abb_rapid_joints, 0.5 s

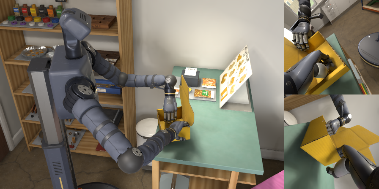R joints 57 53 -92 107 -20 -11 48, 546 -104 928, 65 17 -74, 18 91 37, 35, tips 15 27 125, 22 75 126, 6 80 129, -9 87 124, -26 82 109. L joints 36 22 -36 84 70 -89 -66, 499 94 887, 0 3 -100, 19 98 3, 0, tips 12 -65 109, 21 -58 122, 4 -65 124, -12 -67 121, -27 -69 109. Torso joints 774. Base. Camera 208 -1282 1951, 9 84 -54, 99 -12 -2
T_ROB_R: MoveAbsJ [57.3,53.1,-92.0,106.7,-19.7,-10.6,48.5], vmax, fine, tool0;
T_ROB_R: g_MoveTo 35.1;
T_ROB_R: Set_thumb [14.6,27.4,124.5];
T_ROB_R: Set_index [22.2,75.4,125.9];
T_ROB_R: Set_middle [5.6,79.8,129.0];
T_ROB_R: Set_ring [-8.6,87.0,124.2];
T_ROB_R: Set_little [-26.1,81.8,108.7];
T_ROB_L: MoveAbsJ [35.9,21.5,-35.9,84.0,69.6,-89.4,-65.9], vmax, fine, tool0;
T_ROB_L: g_MoveTo 0.0;
T_ROB_L: Set_thumb [11.7,-65.2,109.3];
T_ROB_L: Set_index [20.5,-57.9,121.7];
T_ROB_L: Set_middle [3.6,-65.3,123.8];
T_ROB_L: Set_ring [-12.4,-67.5,121.5];
T_ROB_L: Set_little [-27.1,-69.5,109.2];
Set_torso [774.5];
Set_base [0.0,0.0,0.0];

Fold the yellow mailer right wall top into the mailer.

T_ROB_R: MoveAbsJ [58.2,53.3,-93.6,107.3,-19.7,-12.2,47.8], vmax, fine, tool0;
T_ROB_R: g_MoveTo 11.3;
T_ROB_R: Set_thumb [14.6,25.5,124.5];
T_ROB_R: Set_index [20.3,61.6,124.8];
T_ROB_R: Set_middle [3.6,57.2,120.4];
T_ROB_R: Set_ring [-12.4,54.3,115.9];
T_ROB_R: Set_little [-28.1,63.1,108.1];
T_ROB_L: MoveAbsJ [35.3,21.0,-35.8,84.2,69.2,-88.9,-65.7], vmax, fine, tool0;
T_ROB_L: g_MoveTo 51.5;
T_ROB_L: Set_thumb [20.3,0.8,124.8];
T_ROB_L: Set_index [20.6,-65.8,124.9];
T_ROB_L: Set_middle [3.9,-66.4,125.5];
T_ROB_L: Set_ring [-12.4,-66.7,121.4];
T_ROB_L: Set_little [-27.1,-68.6,109.2];
